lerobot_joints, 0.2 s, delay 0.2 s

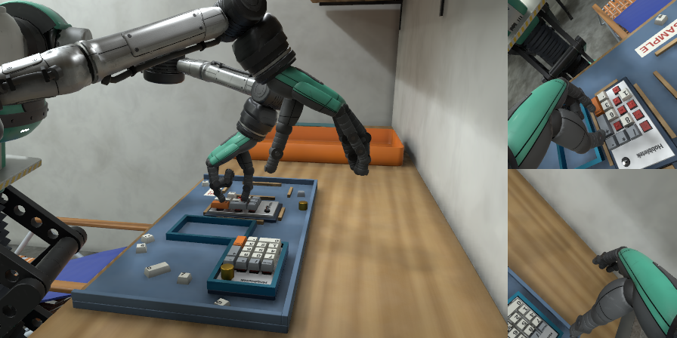R joints 79 54 -59 97 -122 77 -142, 606 -249 194, 0 0 -100, 100 0 0, 96, tips 15 -12 123, 21 106 124, 4 106 125, -13 107 122, -28 104 102. L joints 93 4 -98 54 109 -105 -142, 493 13 62, 11 -2 -99, 97 -23 11, 19, tips 15 -23 124, 15 -71 125, 6 -44 74, -10 -40 66, -21 -39 60. Torso joints 234. Base. Camera 498 -824 347, 4 96 -27, 100 -5 -1
{"right_j1.pos": 79.0, "right_j2.pos": 53.6, "right_j3.pos": -59.5, "right_j4.pos": 97.0, "right_j5.pos": -122.4, "right_j6.pos": 76.9, "right_j7.pos": -141.6, "right_grip.pos": 100, "right_thumb_x.pos": 15.0, "right_thumb_y.pos": -12.1, "right_thumb_z.pos": 123.1, "right_index_x.pos": 21.1, "right_index_y.pos": 105.7, "right_index_z.pos": 124.2, "right_middle_x.pos": 4.0, "right_middle_y.pos": 106.3, "right_middle_z.pos": 125.3, "right_ring_x.pos": -12.5, "right_ring_y.pos": 106.7, "right_ring_z.pos": 121.6, "right_little_x.pos": -28.1, "right_little_y.pos": 104.4, "right_little_z.pos": 102.2, "left_j1.pos": 92.8, "left_j2.pos": 3.8, "left_j3.pos": -97.7, "left_j4.pos": 54.3, "left_j5.pos": 109.0, "left_j6.pos": -105.0, "left_j7.pos": -141.7, "left_grip.pos": 20, "left_thumb_x.pos": 15.1, "left_thumb_y.pos": -23.2, "left_thumb_z.pos": 124.3, "left_index_x.pos": 15.5, "left_index_y.pos": -70.5, "left_index_z.pos": 125.3, "left_middle_x.pos": 5.8, "left_middle_y.pos": -43.8, "left_middle_z.pos": 73.7, "left_ring_x.pos": -9.9, "left_ring_y.pos": -40.1, "left_ring_z.pos": 65.8, "left_little_x.pos": -21.3, "left_little_y.pos": -39.2, "left_little_z.pos": 59.6, "t1.pos": 233.9, "forward.pos": 0.0, "left.pos": 0.0, "turn_left.pos": 0.0}

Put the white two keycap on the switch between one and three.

{"right_j1.pos": 79.0, "right_j2.pos": 53.5, "right_j3.pos": -59.5, "right_j4.pos": 96.9, "right_j5.pos": -122.4, "right_j6.pos": 76.9, "right_j7.pos": -141.6, "right_grip.pos": 100, "right_thumb_x.pos": 14.9, "right_thumb_y.pos": -12.0, "right_thumb_z.pos": 123.1, "right_index_x.pos": 21.1, "right_index_y.pos": 105.6, "right_index_z.pos": 124.3, "right_middle_x.pos": 3.9, "right_middle_y.pos": 106.3, "right_middle_z.pos": 125.3, "right_ring_x.pos": -12.6, "right_ring_y.pos": 106.7, "right_ring_z.pos": 121.6, "right_little_x.pos": -28.2, "right_little_y.pos": 104.3, "right_little_z.pos": 102.2, "left_j1.pos": 90.1, "left_j2.pos": 9.8, "left_j3.pos": -93.0, "left_j4.pos": 68.7, "left_j5.pos": 114.1, "left_j6.pos": -96.3, "left_j7.pos": -113.9, "left_grip.pos": 0, "left_thumb_x.pos": 16.2, "left_thumb_y.pos": -37.4, "left_thumb_z.pos": 121.1, "left_index_x.pos": 16.7, "left_index_y.pos": -56.3, "left_index_z.pos": 122.1, "left_middle_x.pos": 5.9, "left_middle_y.pos": -43.8, "left_middle_z.pos": 68.8, "left_ring_x.pos": -9.9, "left_ring_y.pos": -40.0, "left_ring_z.pos": 61.1, "left_little_x.pos": -20.3, "left_little_y.pos": -39.2, "left_little_z.pos": 56.2, "t1.pos": 234.4, "forward.pos": 0.0, "left.pos": 0.0, "turn_left.pos": 0.0}
